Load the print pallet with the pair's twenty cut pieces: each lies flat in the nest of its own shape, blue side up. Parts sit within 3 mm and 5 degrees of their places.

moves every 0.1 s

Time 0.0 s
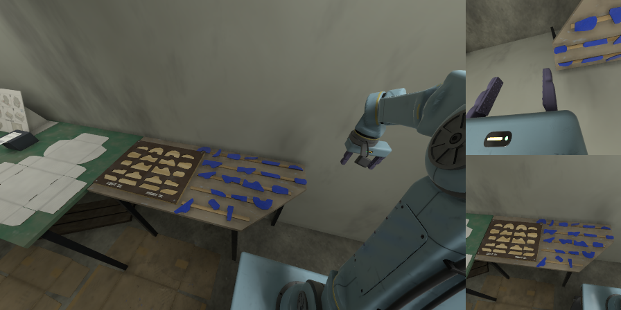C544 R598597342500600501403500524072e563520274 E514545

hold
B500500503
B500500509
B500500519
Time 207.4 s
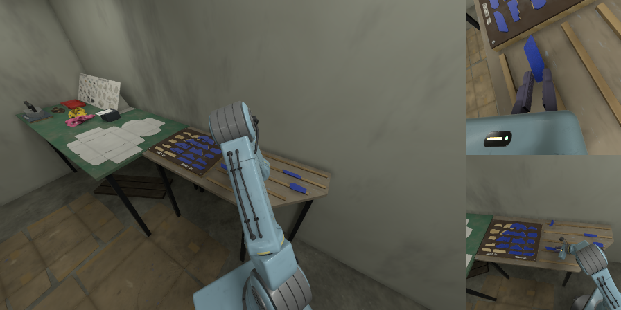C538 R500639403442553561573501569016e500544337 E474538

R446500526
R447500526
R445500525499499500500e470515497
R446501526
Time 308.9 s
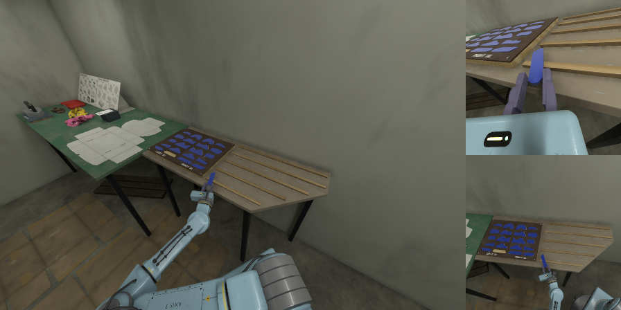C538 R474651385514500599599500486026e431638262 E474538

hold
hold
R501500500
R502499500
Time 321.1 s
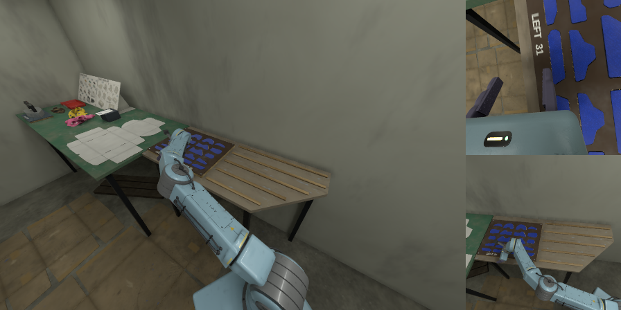C538 R405638435438570535549499587072e453594338 E474538

R497496442499494499500e477470450
R498495439500493499500e482469449
R498494437499493499500e488468450
R498495437499493499500e493469451
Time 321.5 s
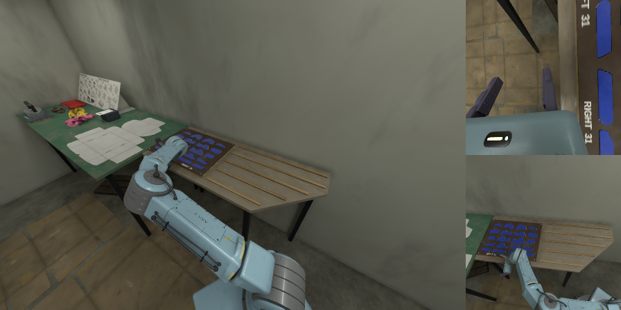C538 R404637413436571530541499591072e445581316 E474538

R497494436500493499500e497470452
R497494436500493499500e501471452
R498492436499493500500e504472453
R498492436499493500500e507473453
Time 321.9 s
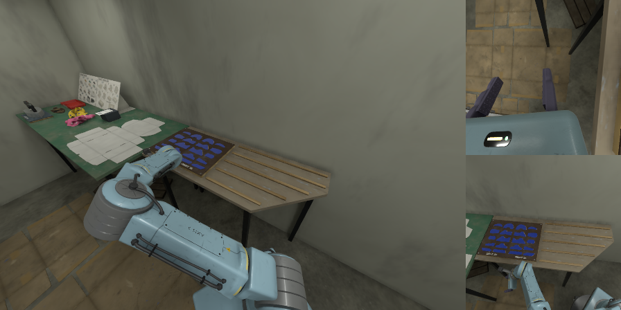C538 R403634382433571522530499595072e446568295 E474538

R497492436500493500500e510475454
R497493440500493500500e511478457
R498493446500494500500e512481462
R499494459500495500500e511486471
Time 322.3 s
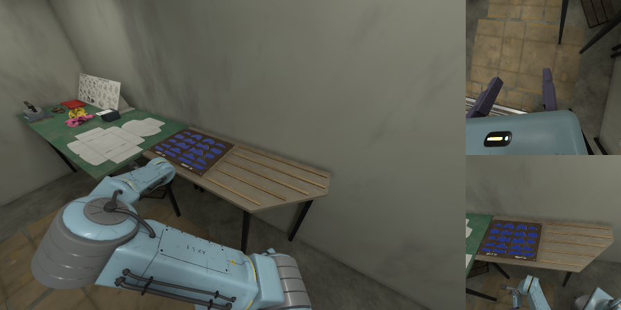C538 R403631357431571515521499598072e450559277 E474538

R499495470500496500500
R499498483
hold
R499500499
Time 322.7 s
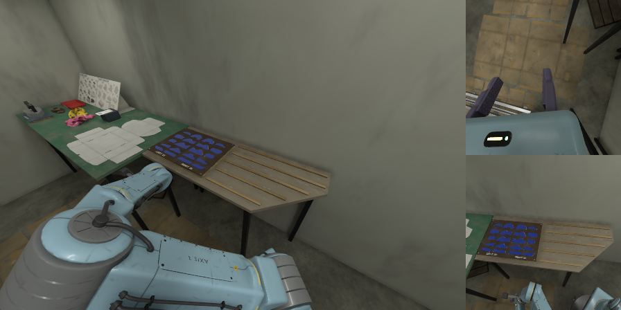C538 R402629348430571513517499598072e453556271 E474538

hold
hold
hold
hold
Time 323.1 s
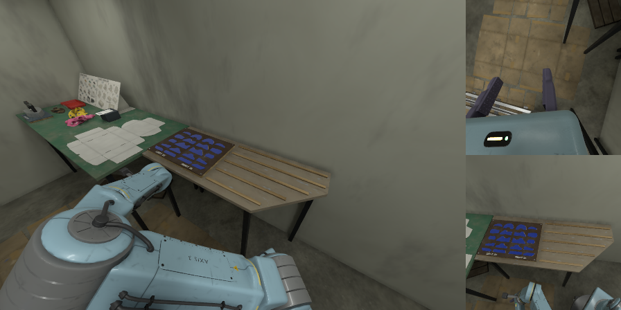C538 R402629348430571513517499598072e453556271 E474538

hold
hold
hold
hold
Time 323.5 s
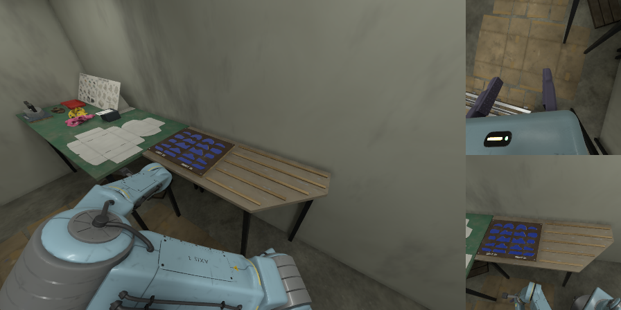C538 R402629348430571513517499598072e453556271 E474538

done
